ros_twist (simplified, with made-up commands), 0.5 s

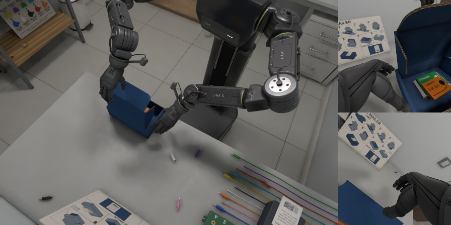R 630 -99 1060, 1 0 -100, 99 12 1, 54, tips 12 6 104, 17 72 105, 3 73 105, -10 73 102, -23 75 92. L 546 26 901, 8 -52 -85, -98 -18 1, 81, tips 12 10 103, 18 -89 104, 3 -90 106, -11 -90 102, -24 -88 86. Base. Camera 877 336 1740, -40 -31 -86, -65 76 3

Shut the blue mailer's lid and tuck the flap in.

right_twist: {linear: {x: -0.005, y: 0.000, z: -0.024}, angular: {x: 0.00, y: 0.01, z: 0.00}}
right_gripper: {position: 0.055}
right_thumb: {thumb_x: 0.000, thumb_y: 0.000, thumb_z: 0.000}
right_index: {index_x: 0.000, index_y: 0.000, index_z: 0.000}
right_middle: {middle_x: 0.000, middle_y: 0.000, middle_z: 0.000}
right_ring: {ring_x: 0.000, ring_y: 0.000, ring_z: 0.000}
right_little: {little_x: 0.000, little_y: 0.000, little_z: 0.000}
left_twist: {linear: {x: 0.002, y: -0.016, z: -0.034}, angular: {x: 0.00, y: 0.00, z: 0.00}}
left_gripper: {position: 0.081}
left_thumb: {thumb_x: 0.000, thumb_y: 0.000, thumb_z: 0.000}
left_index: {index_x: 0.000, index_y: 0.000, index_z: 0.000}
left_middle: {middle_x: 0.000, middle_y: 0.000, middle_z: 0.000}
left_ring: {ring_x: 0.000, ring_y: 0.000, ring_z: 0.000}
left_little: {little_x: 0.000, little_y: 0.000, little_z: 0.000}
cmd_vel: {linear: {x: 0.000, y: 0.000}, angular: {z: 0.000}}
